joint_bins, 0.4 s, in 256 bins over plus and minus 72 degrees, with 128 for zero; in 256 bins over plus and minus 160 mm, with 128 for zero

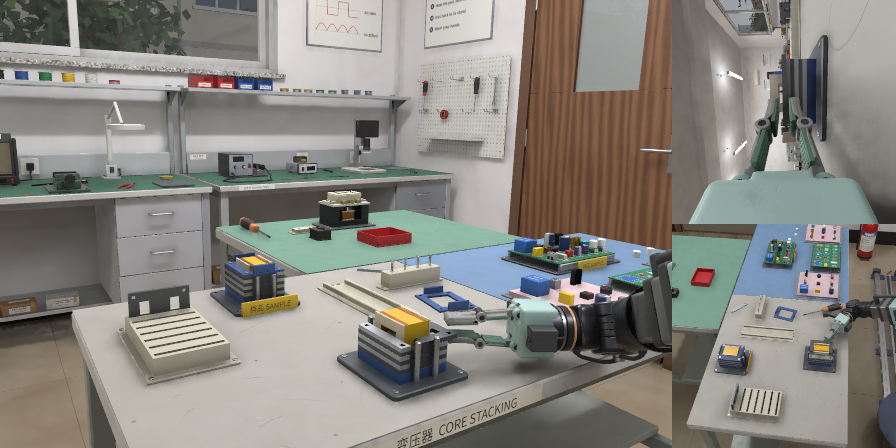R joints 30 61 25 25 91 -89 -29, 555 -25 56, 51 86 0, 1 -1 -100, 13. Torso joints 611. Base. Camera 25 510 343, 83 -52 -19, -53 -85 2

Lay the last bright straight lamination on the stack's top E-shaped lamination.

129 145 139 139 110 127 121 90 128 128 128 128
